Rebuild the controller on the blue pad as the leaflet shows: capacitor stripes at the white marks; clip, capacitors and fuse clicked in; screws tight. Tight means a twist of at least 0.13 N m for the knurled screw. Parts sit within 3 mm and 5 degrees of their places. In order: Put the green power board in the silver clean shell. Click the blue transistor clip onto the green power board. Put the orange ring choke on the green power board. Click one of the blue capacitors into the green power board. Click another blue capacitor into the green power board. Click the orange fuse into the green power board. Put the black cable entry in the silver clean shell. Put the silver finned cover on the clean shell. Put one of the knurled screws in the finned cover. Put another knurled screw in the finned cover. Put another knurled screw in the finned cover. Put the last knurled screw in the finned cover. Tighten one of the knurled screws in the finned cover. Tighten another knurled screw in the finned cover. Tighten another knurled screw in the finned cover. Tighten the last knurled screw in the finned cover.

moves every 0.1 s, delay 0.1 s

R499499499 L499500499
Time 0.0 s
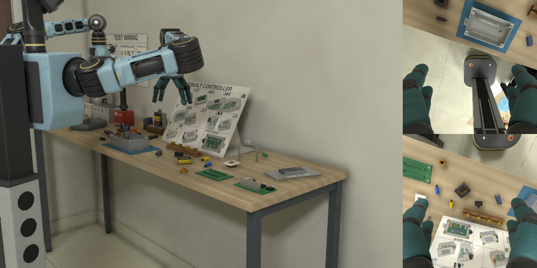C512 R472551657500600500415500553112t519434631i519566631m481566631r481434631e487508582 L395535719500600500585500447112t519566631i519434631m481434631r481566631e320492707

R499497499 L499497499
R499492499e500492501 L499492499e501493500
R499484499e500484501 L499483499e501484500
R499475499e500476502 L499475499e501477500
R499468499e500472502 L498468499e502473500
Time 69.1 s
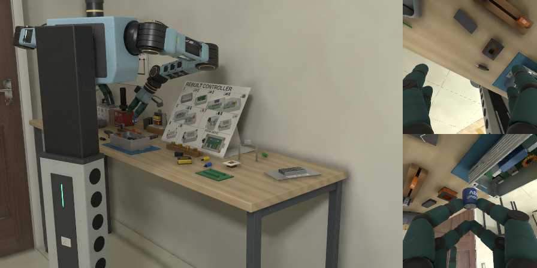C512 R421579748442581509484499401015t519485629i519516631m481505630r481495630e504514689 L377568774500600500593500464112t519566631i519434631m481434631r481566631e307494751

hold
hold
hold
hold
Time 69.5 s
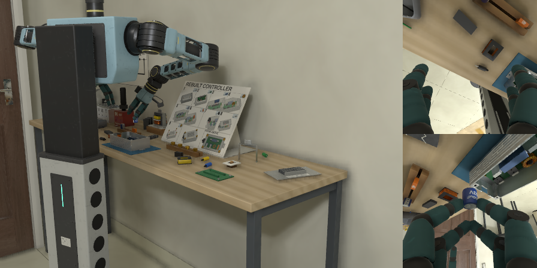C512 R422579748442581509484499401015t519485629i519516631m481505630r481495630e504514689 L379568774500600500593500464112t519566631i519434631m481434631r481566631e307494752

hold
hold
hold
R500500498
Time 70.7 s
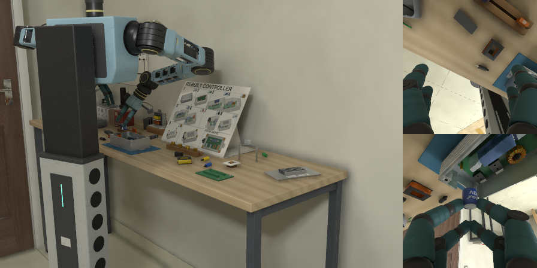C512 R409586736441581499501499400015t519485629i519516631m481505630r481495630e500518691 L378568774500600500593500464112t519566631i519434631m481434631r481566631e307494752

R489506487500495500500
hold
hold
hold
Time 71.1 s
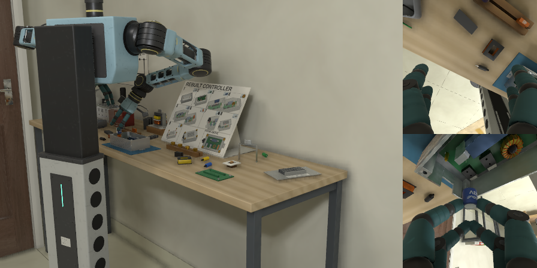C512 R405588732442581495506499400015t519485629i519516631m481505630r481495630e498520693 L378568774500600500593500464112t519566631i519434631m481434631r481566631e307494752

R500499498t500527486i500456466
hold
R501500499
R503502499499499501500
R504506500499498501500
R504511500498497501500
R503513500
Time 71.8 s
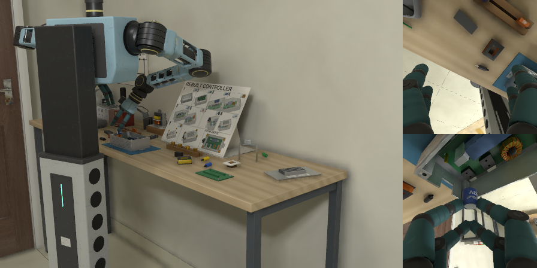C512 R406589732441581494508498400015t519485630i519516631m481505630r481495630e498520692 L378568774500600500593500464112t519566631i519434631m481434631r481566631e307494752

R502513499
R501509498
hold
hold
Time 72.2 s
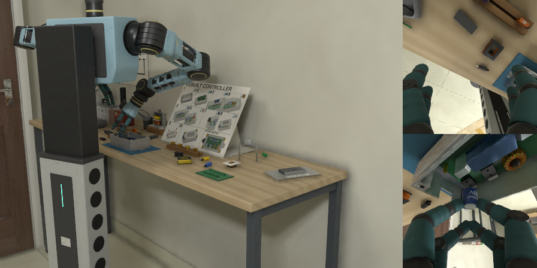C512 R407593732441580491510496401015t519485630i519516631m481505630r481495630e496523692 L378568774500600500593500464112t519566631i519434631m481434631r481566631e307494752

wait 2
R500500499
R501501499500499500500
hold
R501502499500499500500
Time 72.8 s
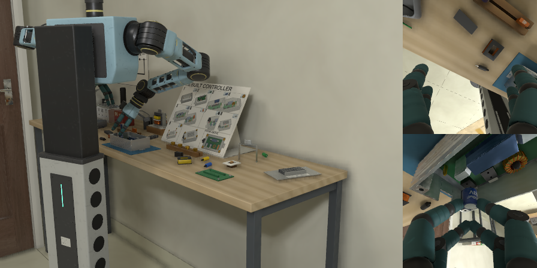C512 R407594732441580491510497401015t519485630i519516631m481505630r481495630e496524692 L378568774500600500593500464112t519566631i519434631m481434631r481566631e307494752

R500503499
R500504499
hold
R501502498
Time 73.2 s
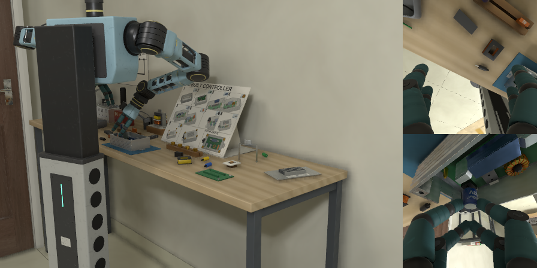C512 R407595732441580491511496401015t519485630i519516631m481505630r481495630e496524692 L378568774500600500593500464112t519566631i519434631m481434631r481566631e307494752

hold
hold
R500500499
hold
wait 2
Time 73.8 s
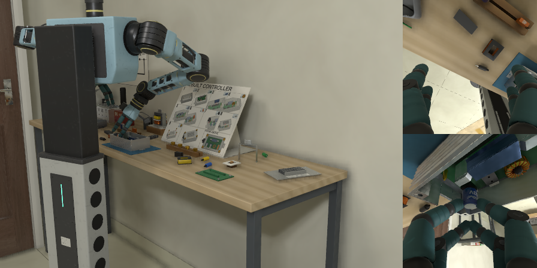C512 R407595732441580491511496401015t519485630i519516631m481505630r481495630e495525692 L378568774500600500593500464112t519566631i519434631m481434631r481566631e307494752

hold
R501501498
R501502498
R501503498
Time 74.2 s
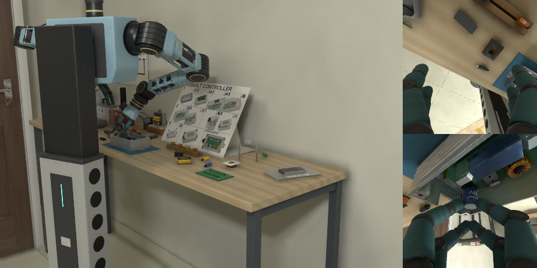C512 R407596732441580491511497401015t519485630i519516631m481505630r481495630e495525692 L378568774500600500593500464112t519566631i519434631m481434631r481566631e307494752

R500504499
R500504499t500526487i501456465
R500505499
R500506499
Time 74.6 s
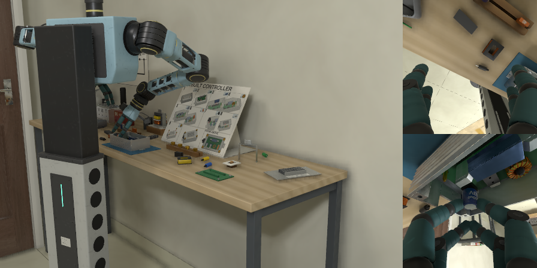C512 R407596732441580491511497401014t519485630i519516631m481505630r481495630e495525692 L378568774500600500593500464112t519566631i519434631m481434631r481566631e307494752

R501507499
R501508499
R501508499500499500500
R500507499
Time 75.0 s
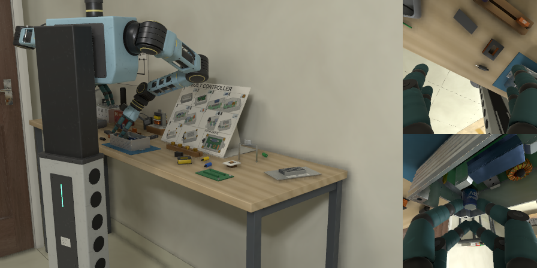C512 R407597732441580491511497401014t518485630i519516630m481505630r481495630e495525692 L378568774500600500593500464112t519566631i519434631m481434631r481566631e307494752

hold
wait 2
R501504499t500520491i501464477m500469477r500531477
R501502499t500507498i500486495m500488494r500512494
R501501499t500499500i500501500m500501500r500499500
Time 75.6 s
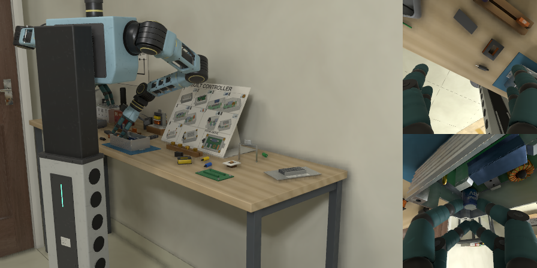C512 R407597732441580491511497401015t518485630i519516631m481505630r481495630e494526692 L378568774500600500593500464112t519566631i519434631m481434631r481566631e307494752

R501500498t500497500i500503500m500503500r500497500
R501498498t500495500i500504500m500505500r500495500
R500496498t500493501i500505500m500513500r500488500
R500491498t500494501r500488501e502493502
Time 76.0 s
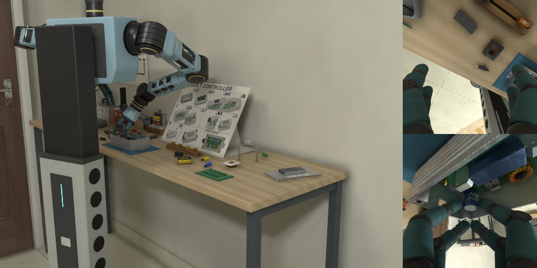C512 R407597732441580490511496401023t518481630i519520631m481509630r481491630e495526692 L378568774500600500593500464112t519566631i519434631m481434631r481566631e307494752

R500487498t500499501i500501500r500490501
R500485499t500502500i500499500m500505500
R500486499r500497500
R500490499t500501500
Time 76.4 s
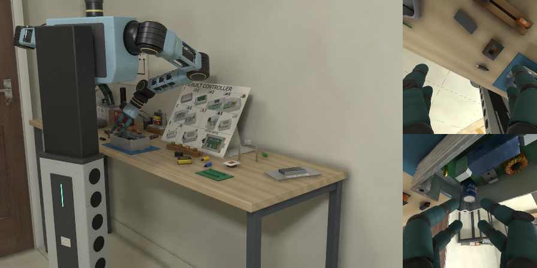C512 R407593732441580491511497401027t518478631i519522631m481520631r481480631e496523692 L378568774500600500593500464112t519566631i519434631m481434631r481566631e307494752

hold
hold
hold
hold
Rt500514500i500490500m500491501r500509501
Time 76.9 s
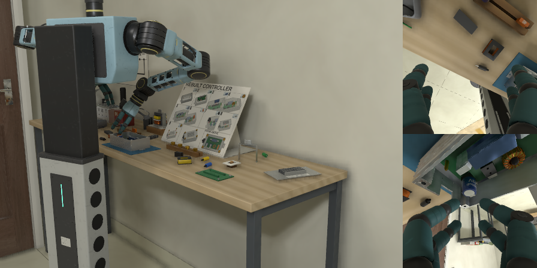C512 R407592732441580490511497401026t518479631i519521631m481521631r481479631e496522692 L378568774500600500593500464112t519566631i519434631m481434631r481566631e307494752

hold
Ri500490500m500491500r500510500
Ri500491499m500494500
hold
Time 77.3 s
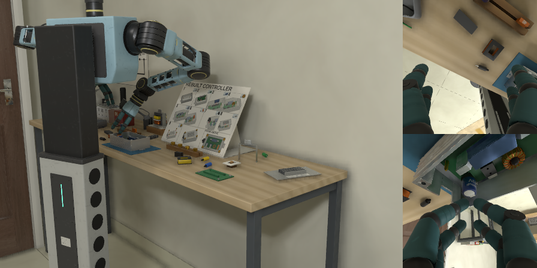C512 R407592732441580490511496401003t518492631i519512631m481512631r481488632e496522692 L378568774500600500593500464112t519566631i519434631m481434631r481566631e307494752

Rm500498500
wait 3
R500502499
R500504499
R499505499
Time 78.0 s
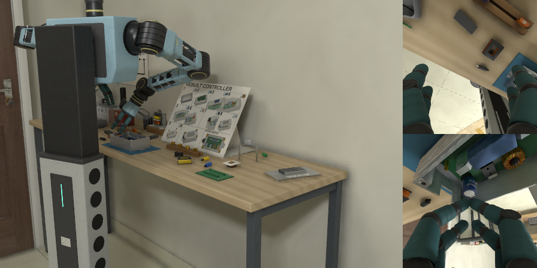C512 R407592732441580490511496401000t518493631i519507630m481510631r481490631e496522692 L378568774500600500593500464112t519566631i519434631m481434631r481566631e307494752

R499506499
R499505499
R500505499
R500505498t501501500
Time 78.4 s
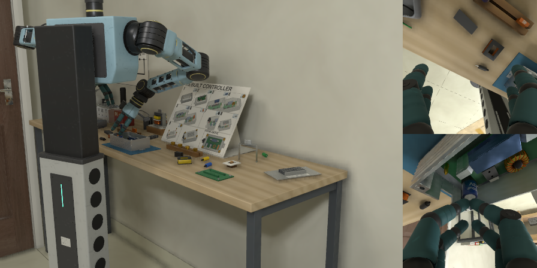C512 R406594732441580490511496401000t518493631i519507630m481510631r481490631e495524692 L378568774500600500593500464112t519566631i519434631m481434631r481566631e307494752

R500506498t501501500
R500507498t502501499i500498499
Ri500497499
Rt503501500i500496499
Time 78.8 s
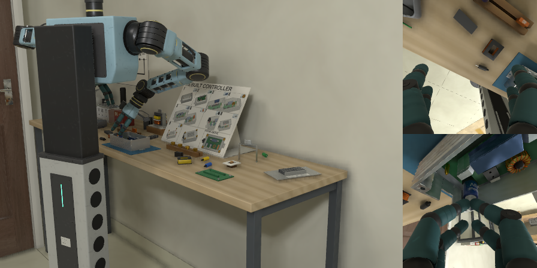C512 R406594732441580491511497401000t518493630i519508630m481510631r481490631e495524692 L378568774500600500593500464112t519566631i519434631m481434631r481566631e307494752

Ri500495499
Rt504501501i500494499
Ri500493499
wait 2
R501504497t499500500i500500499
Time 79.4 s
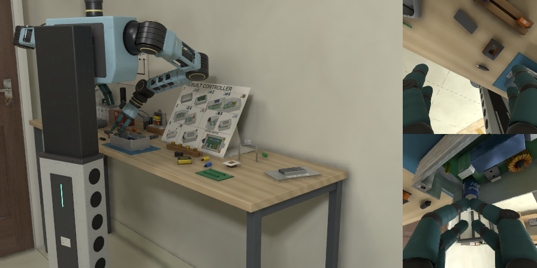C512 R406594732441580491511497401000t519494630i519506631m481510631r481490631e495524693 L378568774500600500593500464112t519566631i519434631m481434631r481566631e307494752

R502500497t500501500i500501500
R502493498t500498500i500503500m500502500r500498500
R501486498t501496500i500505500m500505500r500495500
R500482498t500489500i500510500m500510500r500490500
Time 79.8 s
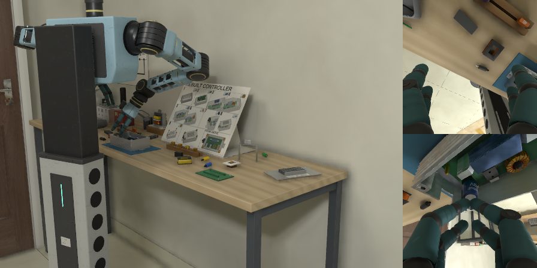C512 R407593732441580491511497401000t519493631i519508631m481510631r481489631e496524692 L378568774500600500593500464112t519566631i519434631m481434631r481566631e307494752

R500485498t500490500i500510500m500508500r500492500
R500491498
Rt500496500
hold
